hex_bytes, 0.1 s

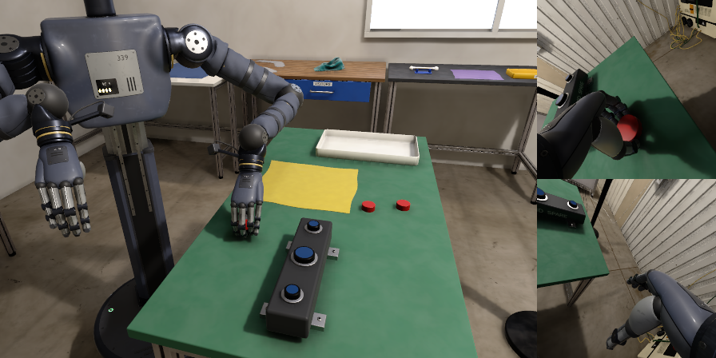R -375 376 613, 0 100 0, 42 0 -91, 96, tips 15 -12 123, 21 106 124, 4 106 125, -13 107 122, -28 104 102. L -80 526 776, 0 100 0, 15 0 99, 45, tips 15 -16 124, 21 -75 125, 4 -76 125, -12 -71 122, -27 -90 109. Base. Camera 542, -1 46 89, 100 3 0

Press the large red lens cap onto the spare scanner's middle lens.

8008008008008008000008008008008008008008008008008008008008008008007CA7C576A7FF8007F2B2B8007F37FE8008008008008008008008008007FF80F7FF800800800
